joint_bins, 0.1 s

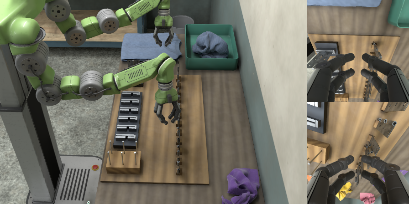R joints -6 12 69 33 39 -141 35, 600 -202 191, 8 -24 -97, 94 35 -1, 14, tips 18 -15 147, 18 15 146, -18 15 146, -18 -15 146. L joints 22 20 68 26 120 165 -91, 566 332 219, 0 -25 -97, 100 0 0, 14, tips 18 15 146, 18 -15 146, -18 -14 146, -18 14 146. Torso joints 757. Base. Camera 611 -1375 1369, -4 73 -68, 100 5 -2

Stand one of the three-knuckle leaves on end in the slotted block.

133 152 110 113 122 136 140 29 128 128 128 128 128 128 128 128 128 128 128 128 128 128 128 128 128 128 128 29 128 128 128 128 128 128 128 128 128 128 128 128 128 128 128 128
